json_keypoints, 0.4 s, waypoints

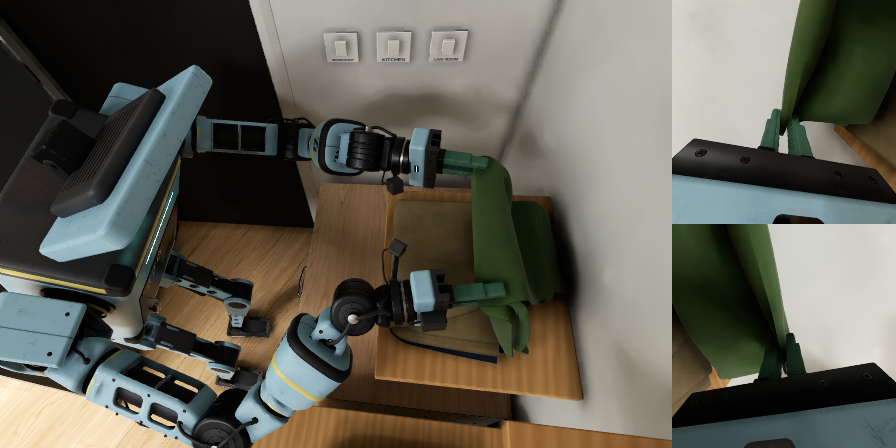R 786 -135 1224, 99 16 5, -5 0 100, 8. L 780 98 1224, 98 -19 5, 5 0 -100, 12. Base. Camera 639 -375 1817, -15 50 -86, 99 11 -10
{"right": {"points": [667.9, -153.6, 1218.8, 787.0, -134.8, 1210.4, 785.7, -134.9, 1238.5]}, "left": {"points": [661.9, 121.1, 1218.6, 780.4, 98.4, 1208.6, 778.8, 98.5, 1240.3]}, "base": [0.0, 0.0, 0.000]}

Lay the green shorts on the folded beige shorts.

{"right": {"points": [580.7, -151.1, 1165.6, 697.4, -132.9, 1142.1, 699.7, -132.9, 1162.0]}, "left": {"points": [574.5, 122.2, 1165.5, 690.3, 99.7, 1140.1, 693.0, 99.6, 1165.8]}, "base": [-0.1, 0.0, 0.000]}
